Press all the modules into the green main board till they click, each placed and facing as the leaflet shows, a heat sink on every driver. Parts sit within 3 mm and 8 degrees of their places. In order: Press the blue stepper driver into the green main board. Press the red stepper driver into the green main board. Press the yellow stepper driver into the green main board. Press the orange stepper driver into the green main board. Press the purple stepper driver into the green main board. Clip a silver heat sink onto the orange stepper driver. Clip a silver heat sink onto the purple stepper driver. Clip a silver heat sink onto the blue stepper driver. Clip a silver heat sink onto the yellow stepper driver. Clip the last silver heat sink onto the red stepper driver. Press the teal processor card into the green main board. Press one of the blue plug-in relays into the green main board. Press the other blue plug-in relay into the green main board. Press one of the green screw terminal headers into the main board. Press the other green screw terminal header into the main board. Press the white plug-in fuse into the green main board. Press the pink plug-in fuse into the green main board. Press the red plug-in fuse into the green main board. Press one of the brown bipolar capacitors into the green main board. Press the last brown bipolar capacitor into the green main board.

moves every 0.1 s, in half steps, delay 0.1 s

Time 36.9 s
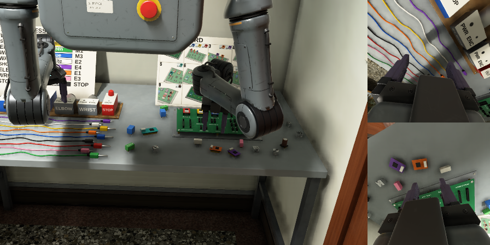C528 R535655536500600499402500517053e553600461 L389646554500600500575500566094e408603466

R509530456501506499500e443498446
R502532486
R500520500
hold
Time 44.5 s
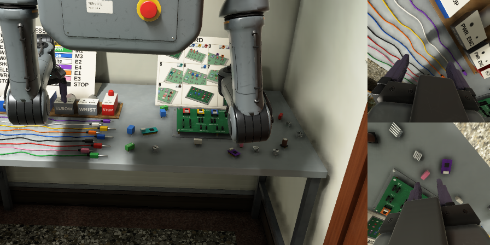C528 R555655534506600496432501426040e545600453 L389646554500600500575500566094e408603466

R486522440499524499500
R492530470499512499500
R497530492
R501518501
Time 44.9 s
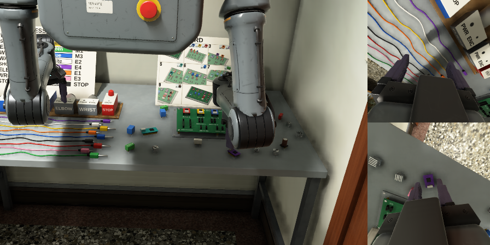C528 R552660522506600493421500439040e544597441 L389646553500600500575500566094e407603466

R501506501
hold
hold
hold
hold
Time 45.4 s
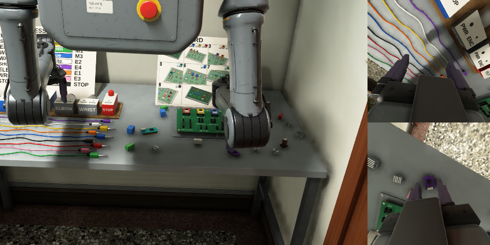C528 R552662523506600493421500438040e542597441 L389646554500600500575500566094e407603466

hold
R501500501
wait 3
R500510500
R500520497
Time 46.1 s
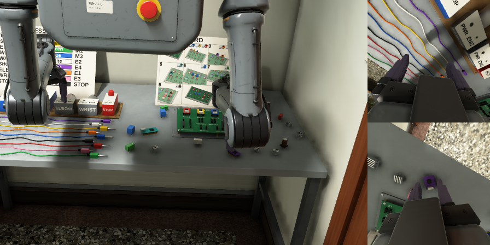C528 R552662523506600493421500438040e542597442 L389646554500600500575500566094e407603466

R499520499
R499516499500500500478
R501510501
R501504501
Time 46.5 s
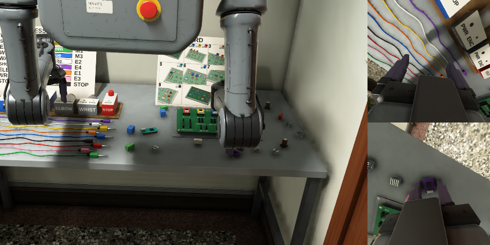C528 R552666522506600493421500438040e537598442 L389646554500600500575500566094e407603466

hold
hold
hold
hold
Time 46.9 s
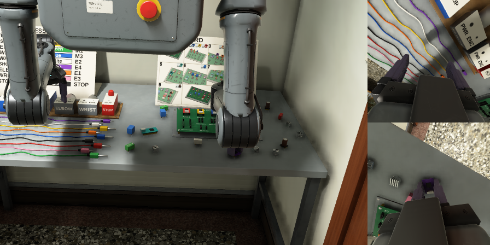C528 R552666522506600493421500438026e537598442 L389646554500600500575500566094e407603466

hold
R500490503500498500500
R500478506500494500490
R502464516500484500500
R501456528500470500500
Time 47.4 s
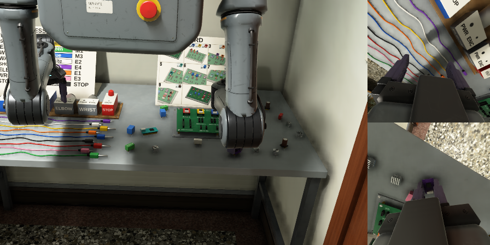C528 R552664523506600493423500437026e540598442 L389646554500600500575500566094e407603466

R501462545500452500500
R500474558499438501500
R500486566500430503500
R502496568501428501500
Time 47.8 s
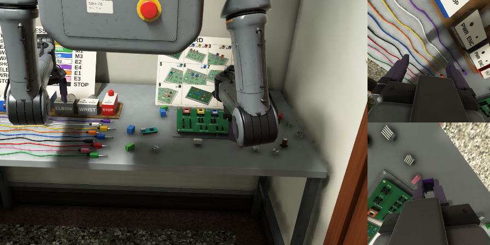C528 R552656532508600495449500414026e548598448 L389646554500600500575500566094e407603466

R502500568500426500500
R502500571500426500500
R502500571503426500500
R500500569503426500500
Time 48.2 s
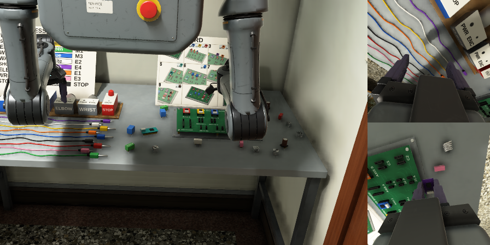C528 R553656548509600500504499400026e543602459 L389646554500600500575500566094e407603466

R499500568500426500500
R500498569500426500500
R502498571500426500500
R500500569500426500500
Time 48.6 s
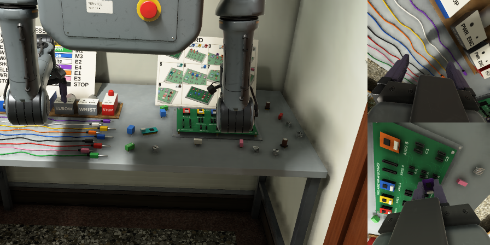C528 R553656563507600505558500418026e539603471 L389646554500600500575500566094e407603466

R499500568503426500500
R499500568503426500500
R499502562500430500500
R499504557500438500500
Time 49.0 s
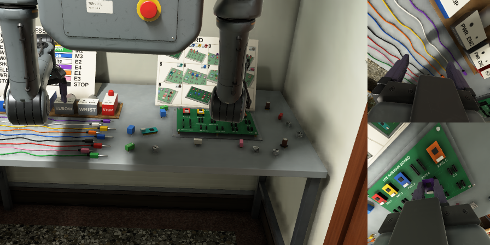C528 R553656579503600508593500463026e536602485 L389646554500600500575500566094e407603466

R501508542500454500500
R501510528500470500500
R500510511501486501500
R500508503501496501500
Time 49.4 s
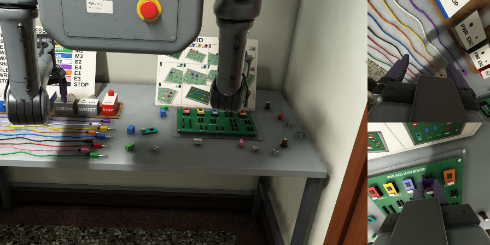C528 R553657589500600508600500500026e537600495 L389646554500600500575500566094e407603466

hold
hold
hold
R500504500499500499500
